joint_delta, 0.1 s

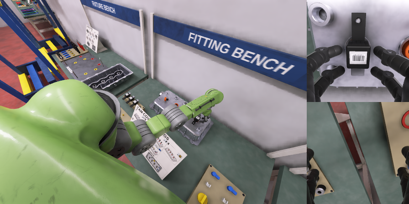R joints 78 -50 89 73 121 147 -22, 147 -495 167, 0 0 -100, 42 91 0, 126, tips 18 -74 147, 18 74 147, -18 74 147, -18 -74 147. L joints -20 30 43 17 35 -109 -43, 608 5 99, 0 0 -100, 14 99 0, 45, tips 18 30 146, 18 -30 147, -18 -30 146, -18 30 146. Torso joints 840. Base. Head 38 53. Camera 91 44 805, 47 37 -80, 61 -79 0

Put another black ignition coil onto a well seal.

Ri500500500m500500500 L501495513499505491504499t500499500i500502500m500501500r500499500 B500500500 E499500
